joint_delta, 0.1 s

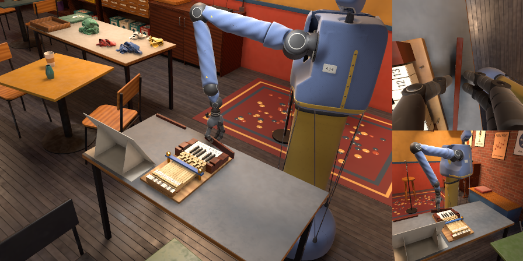R joints 35 107 -105 127 -23 -21 -48, 141 -637 47, -1 1 -100, -79 61 1, 23, tips 0 -23 176, 15 22 178, -15 22 178. Torso joints 860. Base. Camera 1926 -308 1293, -81 -20 -55, -26 97 2

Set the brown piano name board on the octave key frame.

R500500500500500500500494t500504500i500495500m500496500 B500500500
